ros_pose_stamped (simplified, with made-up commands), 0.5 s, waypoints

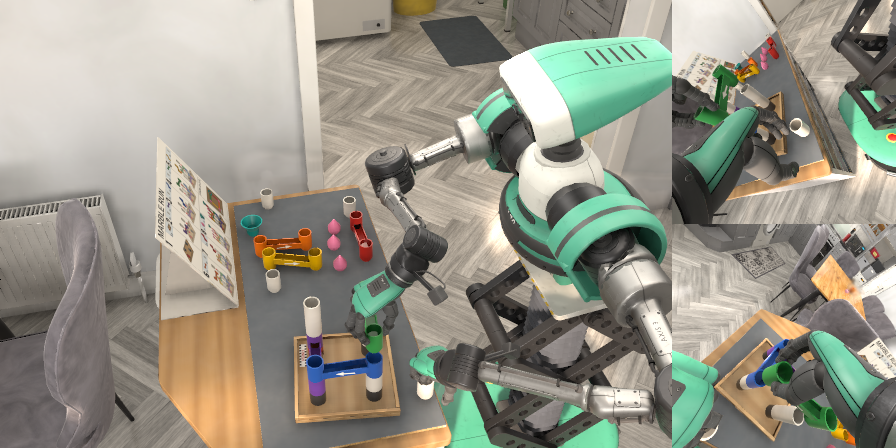R 454 134 941, 0 -4 -100, 99 12 -1, 27, tips 15 23 125, 25 64 126, 6 65 125, -10 42 56, -22 41 51. L 344 219 849, 0 0 -100, -17 98 0, 46, tips 15 -16 124, 24 -77 125, 6 -78 125, -10 -41 66, -22 -39 59. Base. Camera 647 967 1942, -12 -76 -64, -98 19 -4
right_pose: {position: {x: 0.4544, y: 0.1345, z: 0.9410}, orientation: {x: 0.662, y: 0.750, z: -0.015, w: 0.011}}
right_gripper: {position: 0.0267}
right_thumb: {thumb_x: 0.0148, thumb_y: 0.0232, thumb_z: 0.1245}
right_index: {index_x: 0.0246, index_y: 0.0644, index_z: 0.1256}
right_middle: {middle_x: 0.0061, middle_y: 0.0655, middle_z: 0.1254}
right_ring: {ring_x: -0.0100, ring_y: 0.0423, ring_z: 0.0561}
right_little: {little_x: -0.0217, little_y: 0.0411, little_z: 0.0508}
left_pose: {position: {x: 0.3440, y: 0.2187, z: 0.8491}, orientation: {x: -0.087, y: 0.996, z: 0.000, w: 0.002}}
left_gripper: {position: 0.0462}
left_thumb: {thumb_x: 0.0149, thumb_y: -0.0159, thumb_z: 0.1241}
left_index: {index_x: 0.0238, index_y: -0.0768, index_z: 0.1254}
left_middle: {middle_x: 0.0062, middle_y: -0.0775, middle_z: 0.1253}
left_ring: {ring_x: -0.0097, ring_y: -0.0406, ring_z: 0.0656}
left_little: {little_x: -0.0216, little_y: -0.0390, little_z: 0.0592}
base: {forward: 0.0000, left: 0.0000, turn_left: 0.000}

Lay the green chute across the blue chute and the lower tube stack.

right_pose: {position: {x: 0.4548, y: 0.1363, z: 0.9167}, orientation: {x: 0.665, y: 0.747, z: -0.015, w: 0.011}}
right_gripper: {position: 0.0121}
right_thumb: {thumb_x: 0.0172, thumb_y: 0.0494, thumb_z: 0.1168}
right_index: {index_x: 0.0222, index_y: 0.0521, index_z: 0.1217}
right_middle: {middle_x: 0.0059, middle_y: 0.0536, middle_z: 0.1207}
right_ring: {ring_x: -0.0105, ring_y: 0.0419, ring_z: 0.0566}
right_little: {little_x: -0.0207, little_y: 0.0398, little_z: 0.0519}
left_pose: {position: {x: 0.3437, y: 0.2185, z: 0.8494}, orientation: {x: -0.089, y: 0.996, z: 0.000, w: 0.000}}
left_thumb: {thumb_x: 0.0150, thumb_y: -0.0163, thumb_z: 0.1241}
left_index: {index_x: 0.0238, index_y: -0.0769, index_z: 0.1254}
left_middle: {middle_x: 0.0062, middle_y: -0.0770, middle_z: 0.1252}
left_ring: {ring_x: -0.0097, ring_y: -0.0406, ring_z: 0.0658}
left_little: {little_x: -0.0213, little_y: -0.0391, little_z: 0.0588}
base: {forward: 0.0004, left: 0.0003, turn_left: 0.000}
